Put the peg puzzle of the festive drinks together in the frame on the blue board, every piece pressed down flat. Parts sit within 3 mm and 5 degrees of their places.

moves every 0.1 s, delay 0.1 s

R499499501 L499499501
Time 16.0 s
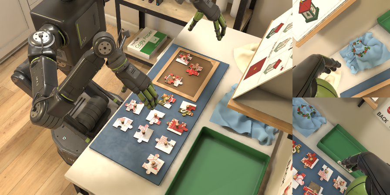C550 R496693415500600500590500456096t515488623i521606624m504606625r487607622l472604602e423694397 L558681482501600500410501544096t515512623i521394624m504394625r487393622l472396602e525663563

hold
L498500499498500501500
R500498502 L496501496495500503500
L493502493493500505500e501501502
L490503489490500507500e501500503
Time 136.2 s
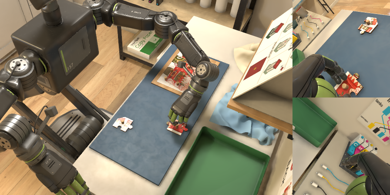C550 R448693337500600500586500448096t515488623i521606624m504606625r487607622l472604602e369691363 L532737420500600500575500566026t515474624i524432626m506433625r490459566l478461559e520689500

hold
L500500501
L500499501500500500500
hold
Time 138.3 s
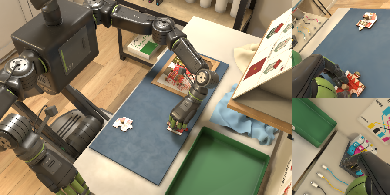C550 R448693338500600500586500449096t515488623i521606624m504606625r487607622l472604602e369691363 L533742419500600500577500564008t515466624i524443626m506442626r490459566l478461559e520692499

Lt500497499i500503499m500502499r500500499
Lr500500498l501500499
L499496501t500497499i499505499m500502499l501500498
L499493501i499504499r500500498
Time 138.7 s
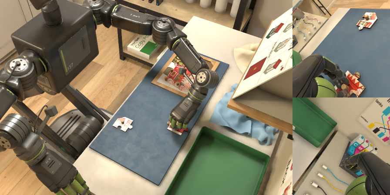C550 R448693338500600500586500449096t515488623i521606624m504606625r487607622l472604602e369691363 L533741419500600500576500564006t515465624i524444626m506444625r490459565l479461559e520692499

L500490502
L500488502t501496499i500502499l500500499
L499488501
L499489501
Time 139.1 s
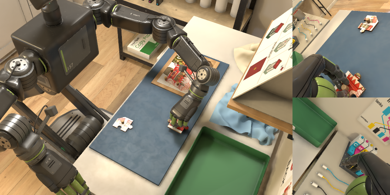C550 R448693338500600500586500449096t515488623i521606624m504606625r487607622l472604602e369691363 L533737419500600500576500564005t514465624i524445626m506445625r490459563l479460557e520690499

hold
L500497501
hold
hold
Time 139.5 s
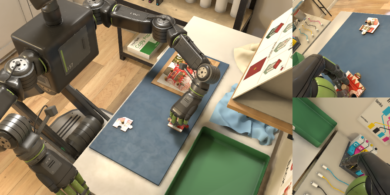C550 R448693338500600500586500449096t515488623i521606624m504606625r487607622l472604602e369691363 L533735419500600500576500564005t515464624i524445626m506445625r490459563l479460557e519689498

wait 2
L499499502
hold
L499499501
hold
L499499501
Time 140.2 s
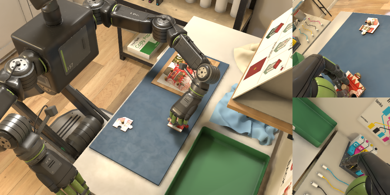C550 R448693338500600500586500449096t515488623i521606624m504606625r487607622l472604602e369691363 L532735419500600500576500564005t515464624i524445626m506445625r490459563l479460557e520689499

hold
L500497502500499500500
L500495504500497500500
L501493508500492500500
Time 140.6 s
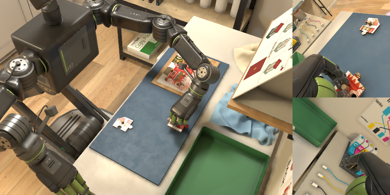C550 R448693338500600500586500448096t515488623i521606624m504606625r487607622l472604602e369691363 L532735420500600500575500566005t515464624i524445626m506445625r490459563l479460557e520688500

L503491513500486500500e510490529
L505491518500482500500
L505493521500481500500
L505496523499481500500
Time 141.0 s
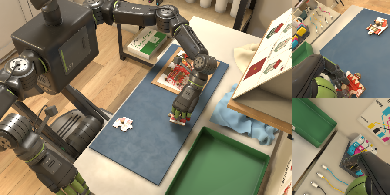C550 R448693338500600500586500449096t515488623i521606624m504606625r487607622l472604602e369691363 L534732426500600500557500582005t515464624i524445626m506445625r490459563l479460557e525685514

L506497523499481500500
L506498523500481501500
L506498523500481501500
L506498523500481500500e499488532
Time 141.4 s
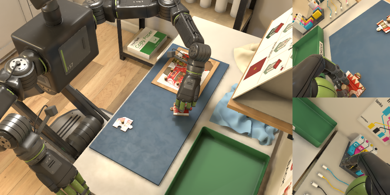C550 R448693338500600500586500449096t515488623i521606624m504606625r487607622l472604602e369691363 L537731436500600500531500595005t515464624i524445626m506445625r490459563l479460557e527682530

L506499523500481500500e497486530
L505499523499481500500
L505499523500480500500
L506498522500480500500
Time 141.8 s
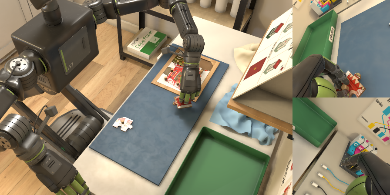C550 R448693338500600500586500448096t515488623i521606624m504606625r487607622l472604602e369691363 L540731445500600499502501600005t515464624i524445626m506444625r490459563l479460557e525676543

L506499522500481500500
L506499523500481500500
L506498523500481500500e493489519
L505499523500481500500e492488519
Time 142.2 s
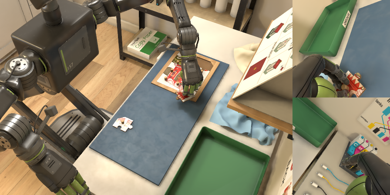C550 R448693338500600500586500449096t515488623i521606624m504606625r487607622l472604602e369691363 L543731455501600499473501596005t515464624i524445626m506444625r490459563l479460557e522672553

L505499522500480500500
L506499522500480500500
L506499523500481500500
L506499523500481500500
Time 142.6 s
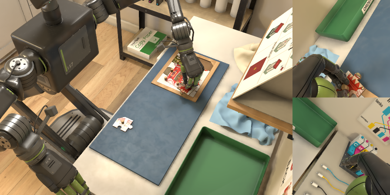C550 R448693338500600500586500448096t515488623i521606624m504606625r487607622l472604602e369690363 L546731464501600499446502584005t515464624i524445626m506444625r490459563l479460557e519670560

L506499523500480500500
L505499522500480500500
L505499522500481500500
L506499523500481500500e495498509
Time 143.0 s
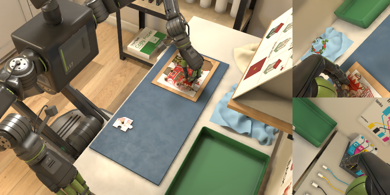C550 R448693338500600500586500448096t515488623i521606624m504606625r487607622l472604602e369690363 L548731474501600498424502565005t515464624i524445626m506444625r490459563l479460557e517670566

L506499523500480500500e495497507
L506499522501480500500
L505500522501481500500
L506499522500481500500
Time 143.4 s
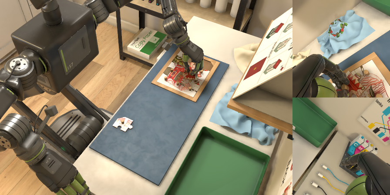C550 R448693338500600500586500449096t515488623i521606624m504606625r487607622l472604602e369691363 L551731483502600499408502539005t515464624i524445626m506444625r490459563l479460557e515670569

L506499523500481500500
L506499522500481500500
L506499522501481499500
L505499522501480499500e499497501
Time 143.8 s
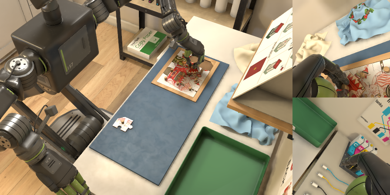C550 R448693338500600500586500449096t515488623i521606624m504606625r487607622l472604602e369691363 L554731492502600499401502515005t515464624i524445626m506444625r490459563l479460557e514671571

L505500522500480500500
L506500522500481500500e500506503
L506500523501481500500e501508503
L506500523501481500500
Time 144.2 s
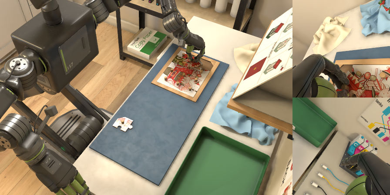C550 R448693338500600500586500448096t515488623i521606624m504606625r487607622l472604602e369690363 L557731502503600500402503481005t515464624i524445626m506444625r490459563l479461557e514672572

L506500522500481500500
L506503521500480500500
L505506518501480500500
L503509514501481500500
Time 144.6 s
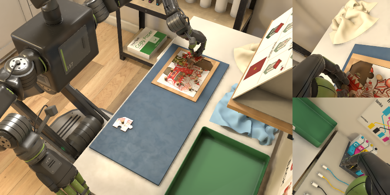C550 R448693338500600500586500449096t515488623i521606624m504606625r487607622l472604602e369690363 L559733511503600501412503453005t515464624i524445626m506444625r490459563l479461557e515673572

L502511508501482499500
L501510504500485499500e506498488
L500508502500490500500
L499504500500495500500
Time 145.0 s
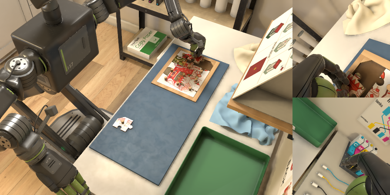C550 R448693338500600500586500448096t515488623i521606624m504606625r487607622l472604602e369691363 L560737513503600502424504435005t515464624i524445626m506444625r490459563l479461557e517673568

hold
hold
L500499501
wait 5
L497501500497500496500
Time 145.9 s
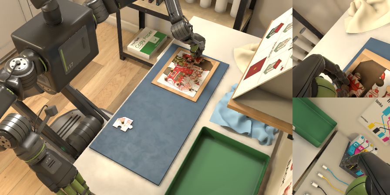C550 R448693338500600500586500449096t515488623i521606624m504606625r487607622l472604602e369690363 L560738513503600502425504434005t515464624i524445626m506444625r490459563l479461557e517673567

L495502500494500492500
L496502501496500493500
L499503501
L500503500
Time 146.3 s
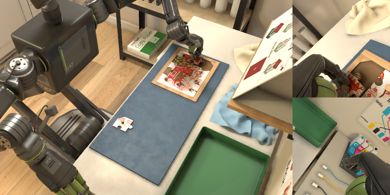C550 R448693338500600500586500449096t515488623i521606624m504606625r487607622l472604602e369690363 L559739513512599497425507434005t515464624i524445626m506444625r490459563l479461557e516675570

L500502500
L499501502
L499500503500499501500
L500500502500498502500
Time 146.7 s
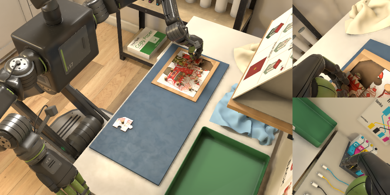C550 R448693338500600500586500449096t515488623i521606624m504606625r487607622l472604602e369690363 L559740513511599497425507434005t515464624i524445626m506444625r490459563l479461557e517675570

L501500500501499503500
L501501499502500504500
L501501499503500505500
L501501500503500504500
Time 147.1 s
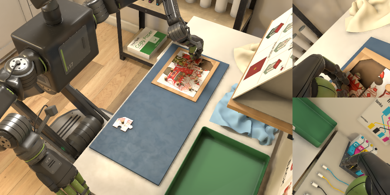C550 R448693338500600500586500449096t515488623i521606624m504606625r487607622l472604602e369690363 L560741513506600499426504433005t515464624i524445626m506444625r490459563l479460557e518675567

L501501500502500503500
hold
hold
hold
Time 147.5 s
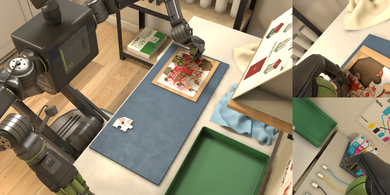C550 R448693338500600500586500449096t515488623i521606624m504606625r487607622l472604602e369690363 L560741513502600502426503433005t515464624i524445626m506444625r490459563l479461557e518675566

L499501501501500499500
L499502501t501497499m500501500
L499501500501500499500t500499500i500501500m500501500
L500499501t500501500i500499500m500499500
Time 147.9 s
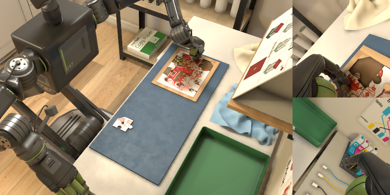C550 R448693338500600500586500449096t515488623i521606624m504606625r487607622l472604602e369690363 L560742513504600503426505433005t515464624i525444626m506444625r490459563l479461557e519675565

L500499501t500504500i500497500m500497500
Lt500506500i500495500m500494500
Lt500510500i500488500m500488500r500500501l500500501
Lt500507500i499490500m500491500r500500502l500500502
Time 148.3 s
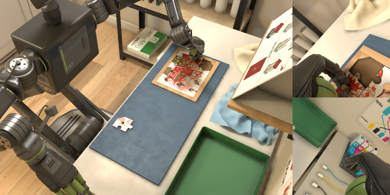C550 R448693338500600500586500448096t515488623i521606624m504606625r487607622l472604602e369690363 L560742513504600504426505433017t515470624i525439626m506438625r490459563l479461557e519675565

Lt500504500i499494500
Lr500500502
L499497501l500500501
L499492501
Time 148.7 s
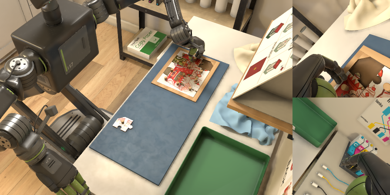C550 R448693338500600500586500449096t515488623i521606624m504606625r487607622l472604602e369690363 L560741513504600504426505433027t515474624i524433626m506433625r490460566l478461559e519675565

L499487500
L498484498500501500500
L495483494500503500500e498490499
L486485485499505500500e500490494
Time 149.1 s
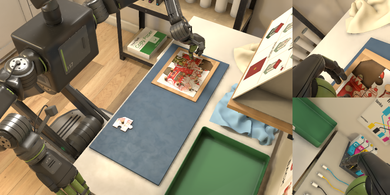C550 R448693338500600500586500449096t515488623i521606624m504606625r487607622l472604602e369690363 L559735512504600504425505434027t515474624i524433626m506433625r490460566l478461559e518672565

L477488476499507500500e502489488
L471493468500509501500
L468497464500510501500
L466499463499509501500
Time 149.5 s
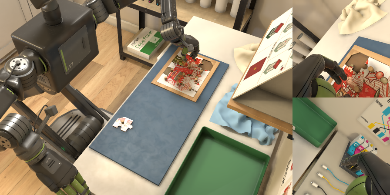C550 R448693338500600500586500448096t515488623i521606624m504606625r487607622l472604602e369691363 L549732500504600503418505443027t515474624i524433626m506433625r490460566l478461559e519669561

L466499463499509501500
L466499463499510501500e505490464
L466499463499510501500
L466499463500509501500
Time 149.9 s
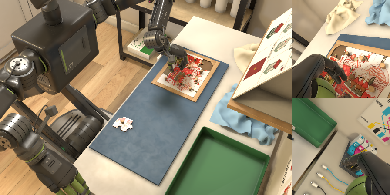C550 R448693338500600500586500449096t515488623i521606624m504606625r487607622l472604602e369691363 L534732484503600502411504455027t515474624i524433626m506433625r490460566l478461559e522666547

L466500463500509501500
L466499463499509501500
L466499463499510501500e495494458
L466499464499510501500e491492457
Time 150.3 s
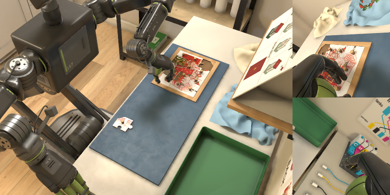C550 R448693338500600500586500448096t515488623i521606624m504606625r487607622l472604602e369691363 L517732465502600501405503470027t515474624i524433626m506433625r490460566l478461559e522663523

L466499463499509501500e485485456
L466499463499509501500e483487457
L467498463500510501500e483495458
L467499464500510501500e484501461
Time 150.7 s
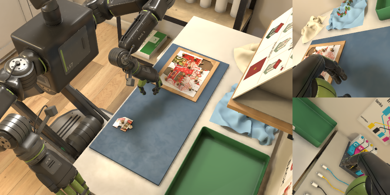C550 R448693338500600500586500448096t515488623i521606624m504606625r487607622l472604602e369691363 L504732451502600501402502482027t515474624i524433626m506433625r490460566l478461559e516659509

L466501464499509501500e482503461
L466503463499509501500e484512462
L467504464499510500500e488527463
L470506468499510500500e491535468
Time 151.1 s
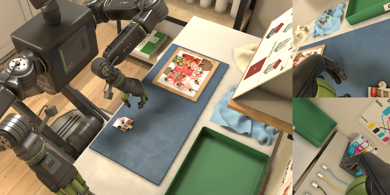C550 R448693338500600500586500449096t515488623i521606624m504606625r487607622l472604602e369690363 L489733434501600501400501496027t515474624i524433626m506433625r490460566l478461559e509661492

L475507473499508501500e491531474
L483505482499506501500e493521483
L491503492499504500500
L497502498
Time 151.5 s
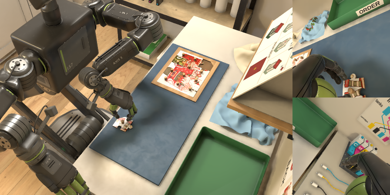C550 R448693338500600500586500449096t515488623i521606624m504606625r487607622l472604602e369690363 L479736423500600500400500508027t515474624i524433626m506433625r490460566l478461559e505674480

hold
L500499501
hold
L500499502
L499503503
L499508504
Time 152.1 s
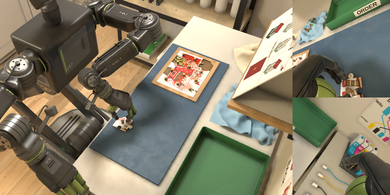C550 R448693338500600500586500449096t515488623i521606624m504606625r487607622l472604602e369691363 L479737423500600500400500508027t515474624i524433626m506433625r490460566l478461559e505674480

L499510503
L499508502t500495500i500506500m500505500e501511498
L499506501e501511498
L500504501t500495500i500506500m500505500
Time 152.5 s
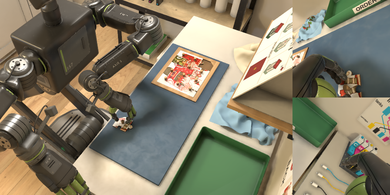C550 R448693338500600500586500448096t515488623i521606624m504606625r487607622l472604602e369691363 L479740424500600500400500508025t515474624i524434626m506433625r490460566l478461559e505677480

Lt500496500i500506500m500505500
Lt500496500i500506500m500505500
Lt500496500m500505500
Lt500495500m500504500
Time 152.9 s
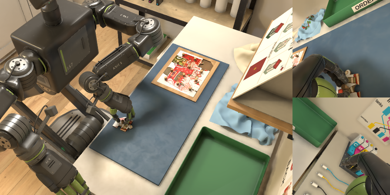C550 R448693338500600500586500449096t515488623i521606624m504606625r487607622l472604602e369690363 L479742424500600500400500508010t515467624i524443626m506441625r490460566l478461559e506679480

Lt500499500m500501500
Lt500498499i500503499m500501499r500500499l501500499
L500496501r500500498l501500498
L500494501t501496499i500504499m500502499
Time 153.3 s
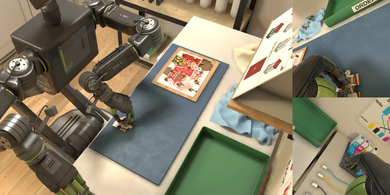C550 R448693338500600500586500448096t515488623i521606624m504606625r487607622l472604602e369690363 L479741424500600500400500508006t515465624i524445625m506443625r490460565l479461558e506678480

L500490502r500500498
L499488502l500500499
L500488501
L500490501
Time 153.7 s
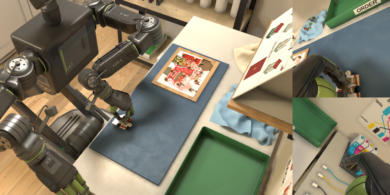C550 R448693338500600500586500449096t515488623i521606624m504606625r487607622l472604602e369690363 L479737424500600500400500508005t515465624i524446626m506444625r490460563l479461557e506676480

L500493501
hold
hold
hold
L502496504500502500500
